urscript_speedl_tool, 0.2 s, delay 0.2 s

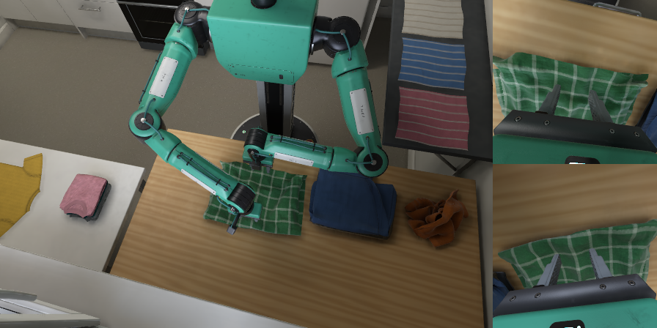R -99 1119 324, 2 100 0, -97 2 24, 52. L -49 1122 520, 2 100 -1, 97 -3 -25, 52. Base. Camera 1984, -9 90 43, 100 9 0

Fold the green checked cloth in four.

speedl(in_tool([0.003, -0.003, 0.069, -0.01, 0.00, -0.03]), a=5) # right
rq_move(133) # right
speedl(in_tool([0.002, -0.005, 0.069, 0.00, -0.02, -0.03]), a=5) # left
rq_move(135) # left
set_base([0.000, 0.000, 0.00])
